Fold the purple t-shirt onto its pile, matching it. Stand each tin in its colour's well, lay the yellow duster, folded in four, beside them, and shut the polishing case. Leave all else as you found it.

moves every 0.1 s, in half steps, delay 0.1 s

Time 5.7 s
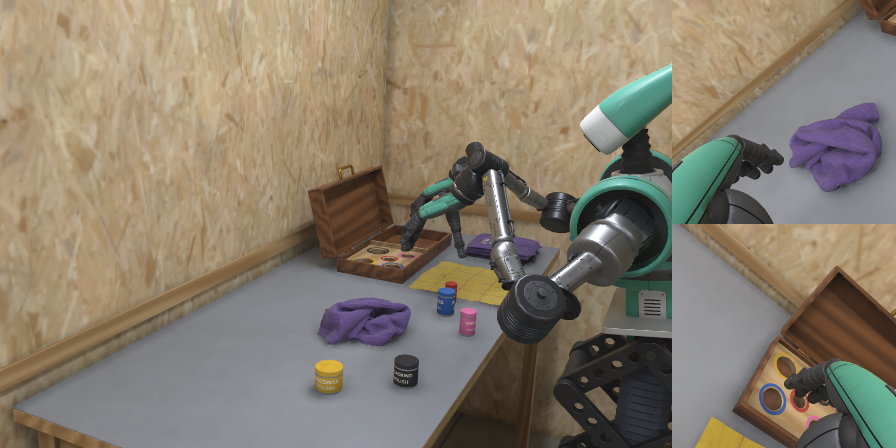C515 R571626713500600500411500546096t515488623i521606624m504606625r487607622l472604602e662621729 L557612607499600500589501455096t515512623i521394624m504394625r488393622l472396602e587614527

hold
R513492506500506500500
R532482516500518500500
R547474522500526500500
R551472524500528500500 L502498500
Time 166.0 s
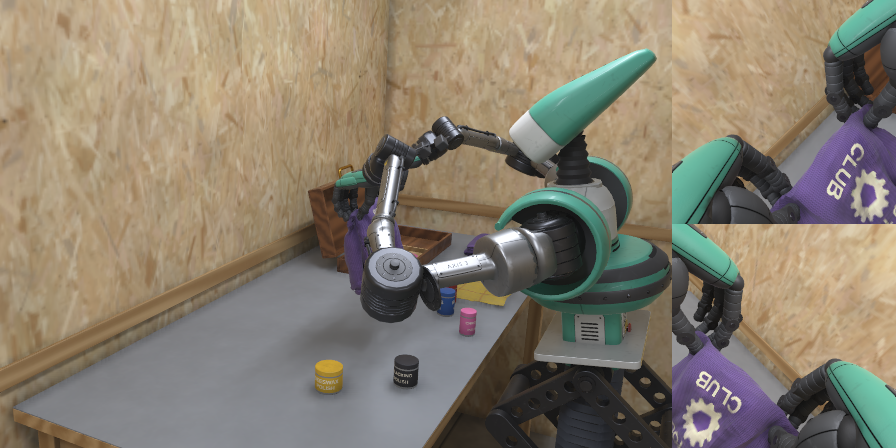C515 R530597647476596488403477508002t518545621i521563626m504560626r487554622l473556609e630576705 L515597618495596527564524427002t518456622i520438626m505440626r487447622l472445609e526599514

hold
hold
hold
hold
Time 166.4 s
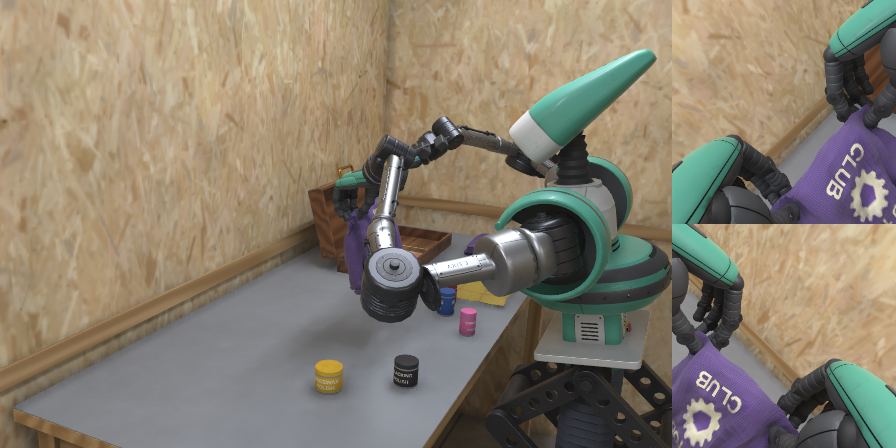C515 R530597647476596488403477508002t518545621i521563626m504560626r487554622l473556609e630576705 L515597618495596527564524427002t517456622i519438626m505440626r488447622l472446609e526599514

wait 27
B500497499
B499491497
B498484494
B497476492
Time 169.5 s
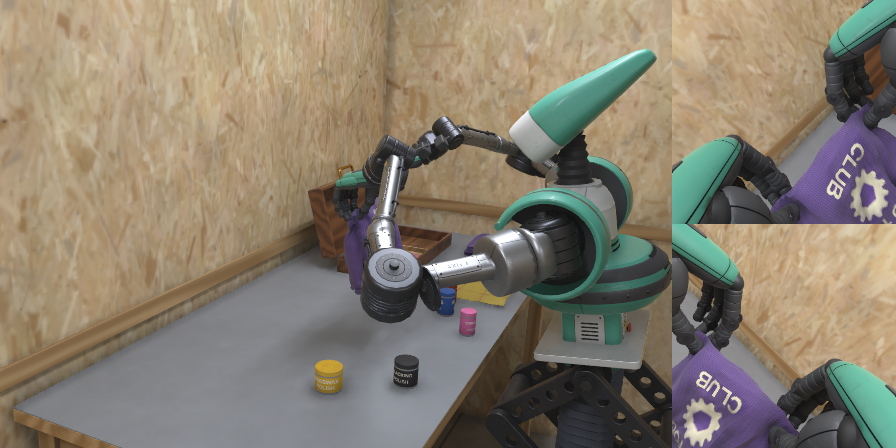C515 R531597648476596489403477508002t518545621i521563626m504560626r487554622l473556609e631576706 L515597619495596527564524426002t517456622i519438626m505440626r488447622l472446609e526599515

B496469489
B496462487
B495456484
B494451483
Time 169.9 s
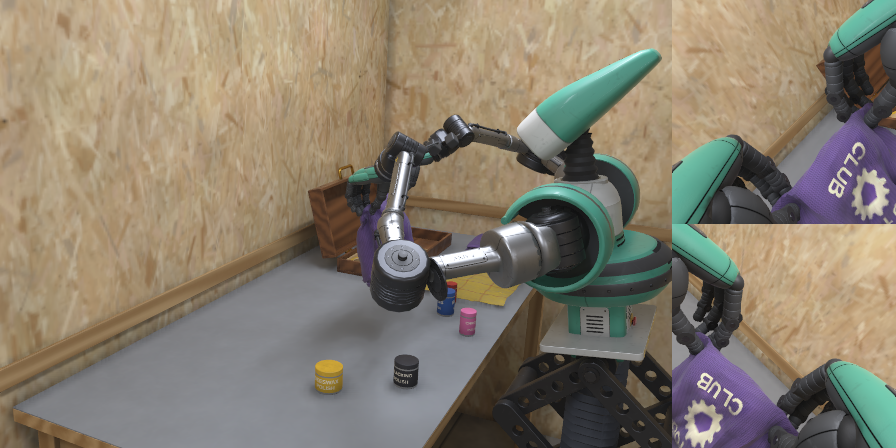C515 R538597659476596489403477511002t518545621i521563626m504560626r487554622l473556609e641576716 L522597631496596527562524425002t518456622i519438626m505440626r488447622l472446609e531599528

B493447481
B493444480
B492441479
B492439479
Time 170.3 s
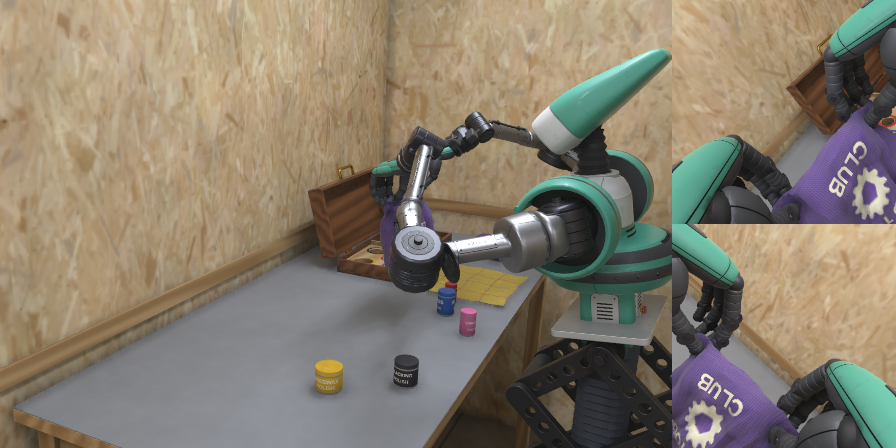C515 R557597684475596491404477516002t518545621i521563626m504560626r487554622l473556609e661576733 L539597657498596527557524421002t518456622i519438626m505440626r488447622l472446609e541599551

B492438478
B492438478
B492439479
B493442480
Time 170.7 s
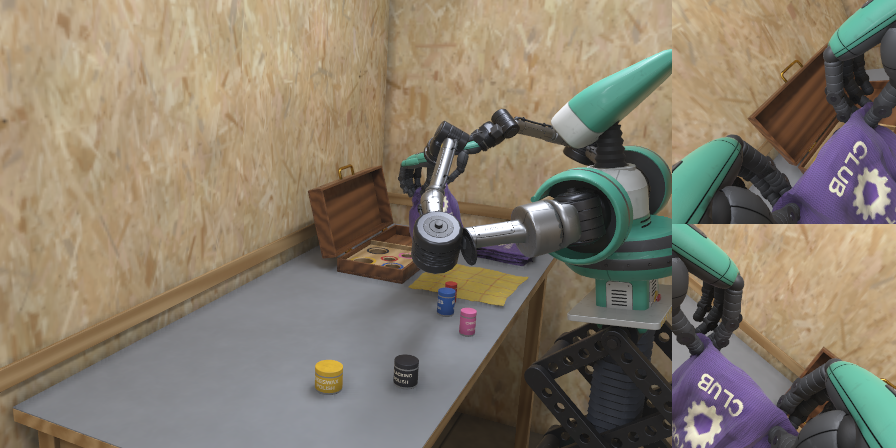C515 R579597709475596492405477522002t518545621i521563626m504560626r487554622l473556609e686576752 L559597684499596527552523418002t518456622i519438626m505440626r488447622l472446609e554599578

B493445481
B494449482
B494454483
B495460485
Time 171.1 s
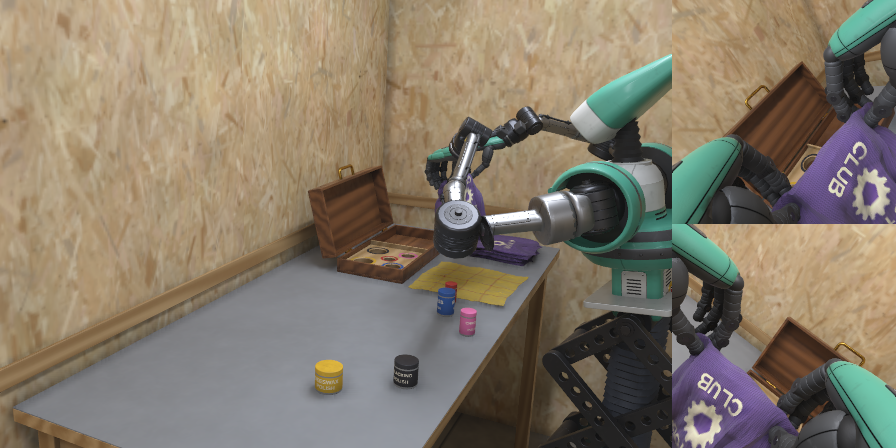C515 R600597731474596493407477528002t518545621i521563626m504560626r487554622l473556609e709576767 L579597707501596527548523415002t518456622i519438626m505440626r488447622l472446609e568599601

B496465488
B497472491
B498479493
L498500496 B498487495
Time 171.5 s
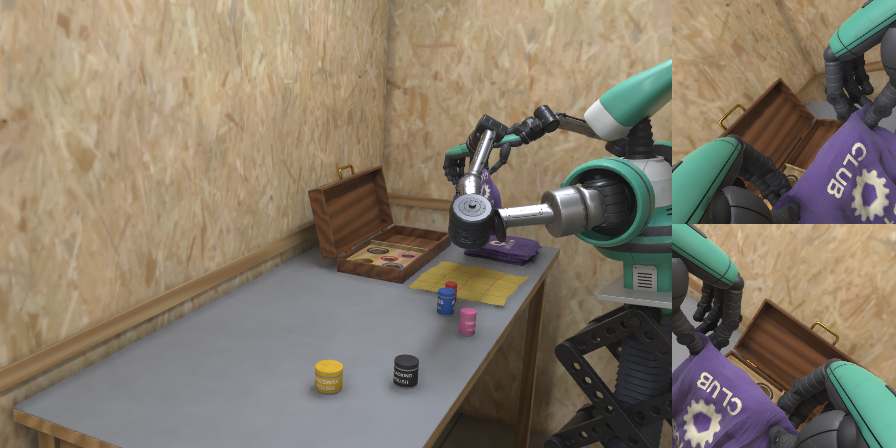C515 R614597745474596494408477531002t518545621i521563626m504560626r487554622l473556609e724576777 L592597721501596527544523414002t518456622i519438626m505440626r488447622l472446609e577599616

hold
hold
hold
hold
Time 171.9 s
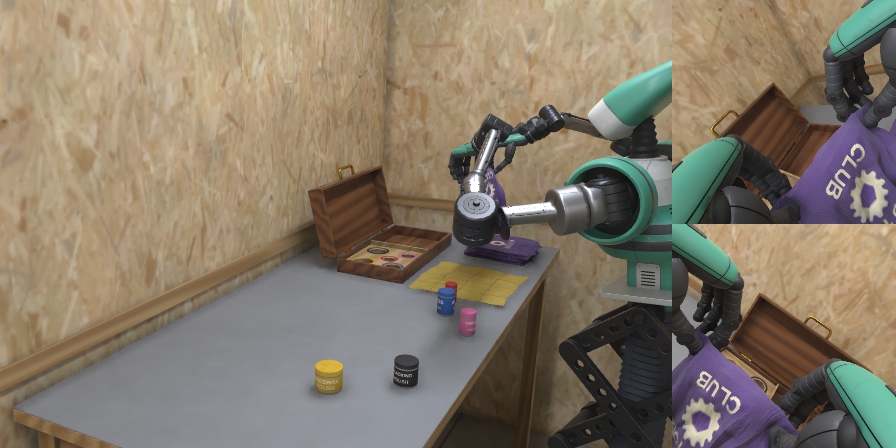C515 R617597747474596495408477532002t518545621i521563626m504560626r487554622l473556609e728576779 L596597724502596527544524413002t518456622i519438626m505440626r488447622l472446609e579599619

hold
hold
hold
hold
